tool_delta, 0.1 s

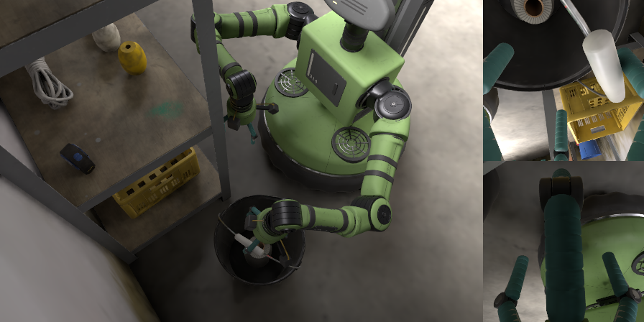R -8 1035 611, 0 100 0, -58 0 81, 102. L 32 1051 281, -27 96 6, -57 -10 -82, 102. Camera 1406, -1 90 44, 100 1 0

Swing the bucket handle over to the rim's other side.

L498496493497501500460
